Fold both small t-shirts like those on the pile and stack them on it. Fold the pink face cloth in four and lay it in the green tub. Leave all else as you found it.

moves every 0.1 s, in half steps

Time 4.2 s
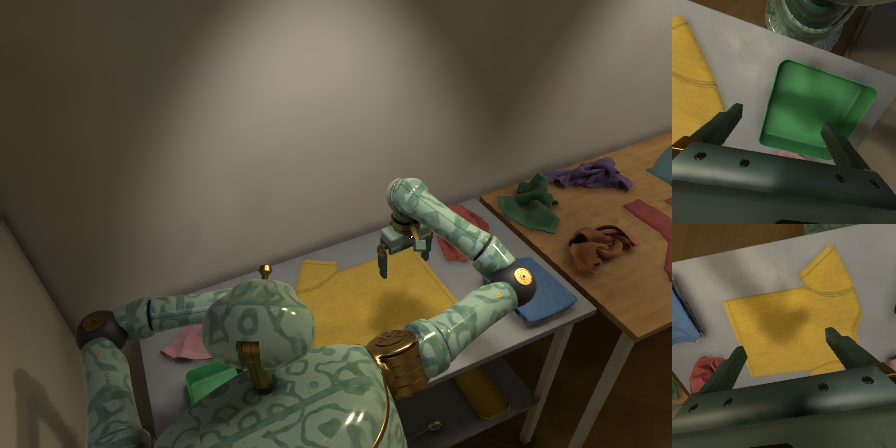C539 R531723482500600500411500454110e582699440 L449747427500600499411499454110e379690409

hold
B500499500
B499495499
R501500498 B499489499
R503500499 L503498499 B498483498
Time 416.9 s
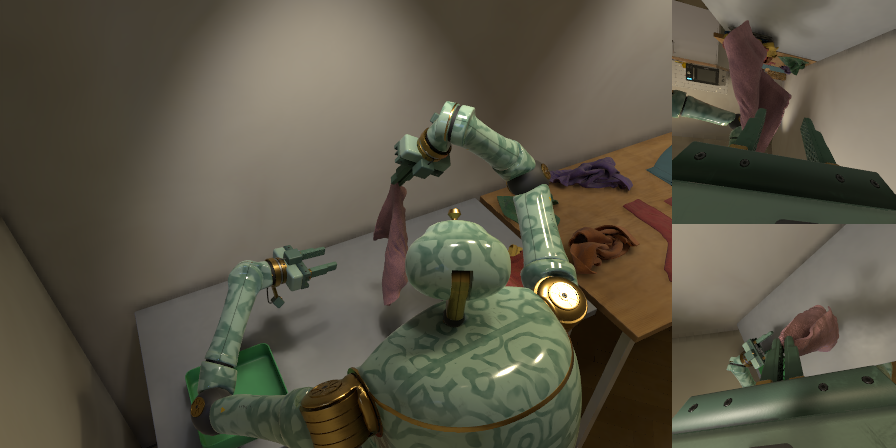C539 R526669496451582530587548513004e602673498 L486719487585521549451496587050e426735394

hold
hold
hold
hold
L503498502
L513498513
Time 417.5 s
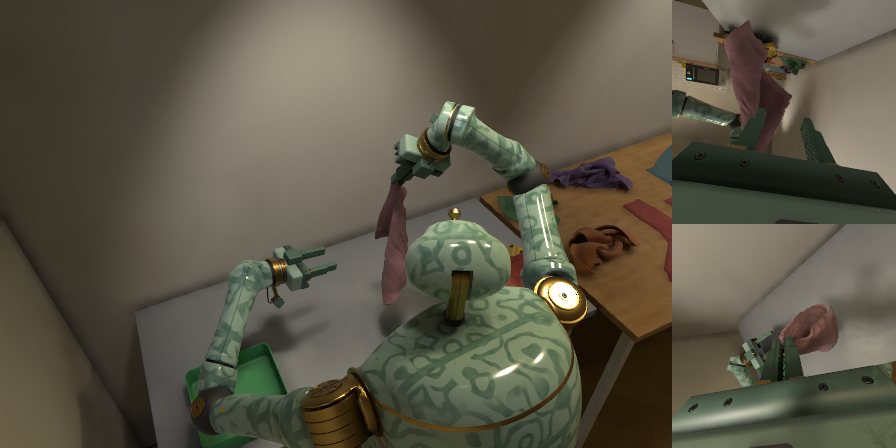C539 R526669496451582530587548513004e602673498 L486719487585521549451496587050e426735394

L522498524499500497497
L532500535499502497500
L537500541499502497500
L544500543
L546500542499500497500
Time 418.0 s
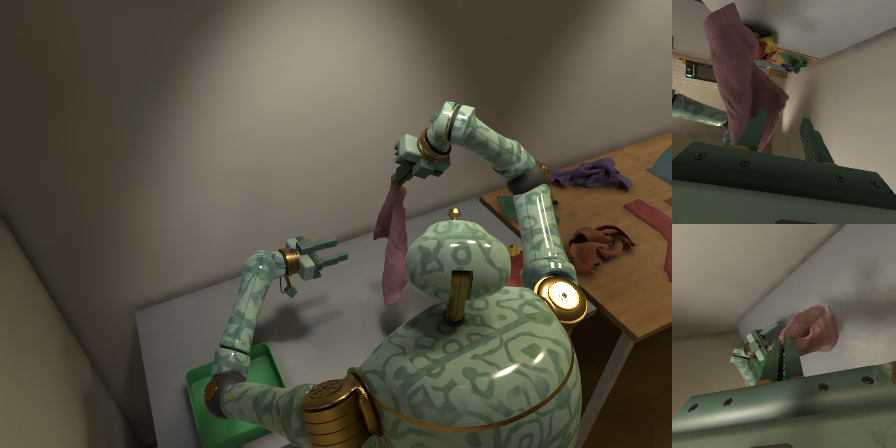C539 R526669496451582530587548513004e602673498 L495719496586519547452498588047e432736405

L546500540499500497500
L545502537499500497500
L541500529499502497497
L535502523
L520500513
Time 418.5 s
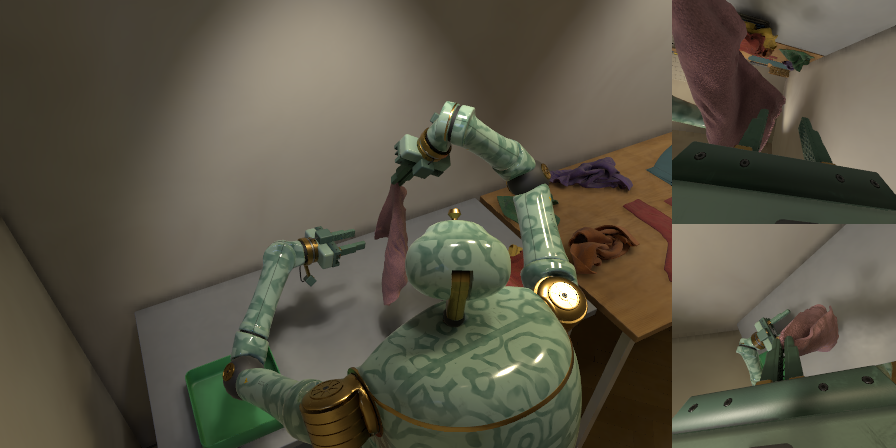C539 R526669496451582530587548513004e602673498 L506720505587518546454500589044e440736415

hold
hold
hold
hold
hold
L516502505
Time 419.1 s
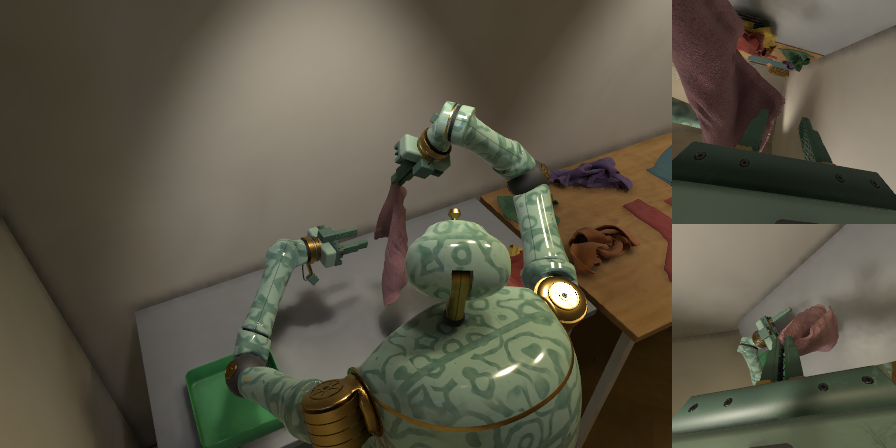C539 R526669496451582530587548513004e602673498 L506720506587518546453500588044e440736415

L532506514500500500497
L538506518
L538506518
L537506517
L537506517
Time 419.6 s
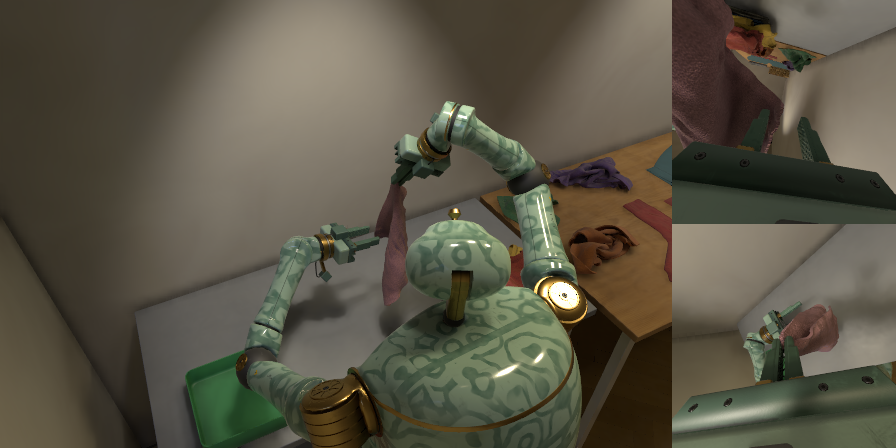C539 R526669496451582530587548513004e602673498 L515722510587518546453500588041e446737420

L532504514
L524504511
L513502506
hold
hold
